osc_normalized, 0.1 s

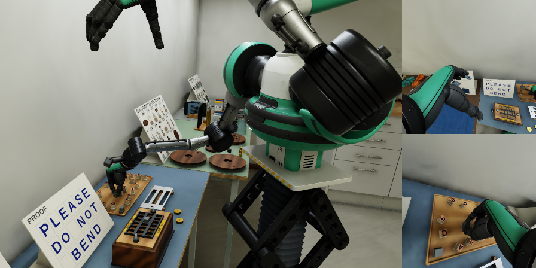R 452 -360 44, 0 1 -100, 51 -86 -1, 2, tips 15 34 124, 16 59 126, 7 44 69, -10 40 60, -21 39 55. L 453 83 596, 0 -35 -94, -100 0 0, 96, tips 15 12 123, 21 -106 124, 4 -106 125, -13 -107 122, -28 -104 102. Base. Camera 524 677 611, -34 -89 -31, -94 34 6

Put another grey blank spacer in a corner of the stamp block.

[-0.031, 0.079, 0.087, 0.032, 0.002, 0.051, 1.00, 0.000, 0.000, 0.000, 0.000, 0.000, 0.000, 0.000, 0.001, -0.006, 0.001, 0.006, -0.011, 0.000, 0.000, 0.000, 0.000, 0.000, 0.000, 0.000, 0.000, 0.000, -1.00, 0.000, 0.000, 0.000, 0.000, 0.000, 0.000, 0.000, 0.000, 0.000, 0.000, 0.000, 0.000, 0.000, 0.000, 0.000, 0.000, 0.000, 0.000]
